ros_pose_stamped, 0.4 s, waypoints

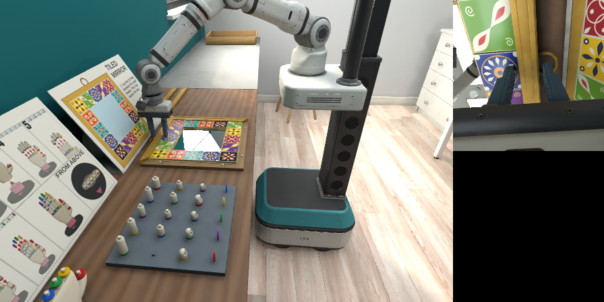R 617 383 33, 0 0 -100, 100 0 0, 36. Base. Camera 262 1230 502, 11 -84 -53, -99 -11 -3
pose: {position: {x: 0.6174, y: 0.3827, z: 0.0334}, orientation: {x: -0.705, y: -0.709, z: 0.002, w: 0.001}}
gripper: {position: 0.0363}
base: {forward: 0.0000, left: 0.0000, turn_left: 0.000}

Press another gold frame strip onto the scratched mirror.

pose: {position: {x: 0.6176, y: 0.3800, z: 0.0425}, orientation: {x: -0.705, y: -0.709, z: 0.004, w: 0.001}}
base: {forward: -0.0001, left: 0.0000, turn_left: 0.000}
